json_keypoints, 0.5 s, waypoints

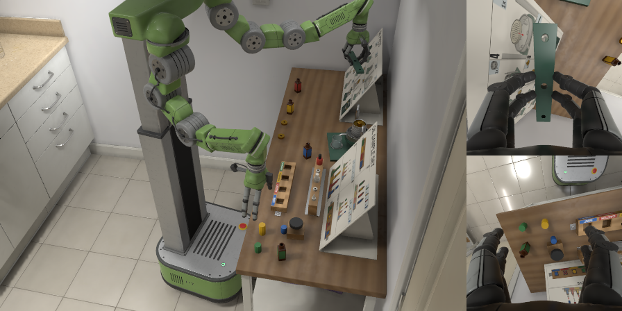R 413 -319 172, 0 0 -100, 0 100 0, 126, tips 18 -74 147, 18 74 147, -18 74 147, -18 -74 147. L 549 541 253, 0 0 -100, -89 -46 0, 24, tips 18 20 147, 18 -21 146, -18 -20 146, -18 20 146. Base. Camera 835 -1353 1350, -33 68 -66, 92 39 -6
{"right": {"points": [413.7, -318.8, 292.0, 413.5, -391.9, 172.0, 413.5, -245.8, 171.9], "thumb": [18.4, -73.9, 146.7], "index": [18.4, 73.7, 146.7], "middle": [-18.4, 73.7, 146.7], "ring": [-18.4, -73.7, 146.7]}, "left": {"points": [549.3, 540.4, 372.8, 529.2, 530.5, 252.8, 568.6, 551.0, 252.8], "thumb": [18.4, 19.8, 146.6], "index": [18.4, -20.7, 146.4], "middle": [-18.4, -20.5, 146.1], "ring": [-18.4, 20.1, 146.1]}, "base": [0.0, 0.0, 0.000]}

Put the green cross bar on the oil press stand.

{"right": {"points": [413.1, -318.8, 292.2, 412.9, -391.9, 172.2, 412.9, -245.8, 172.2], "middle": [-18.4, 73.6, 146.7], "ring": [-18.4, -73.6, 146.7]}, "left": {"points": [553.7, 538.8, 375.4, 541.1, 531.6, 255.4, 567.3, 546.2, 255.5], "thumb": [18.4, 5.5, 141.6], "index": [18.4, 0.0, 138.7], "middle": [-18.4, -1.6, 139.0], "ring": [-18.4, 1.3, 139.1]}}
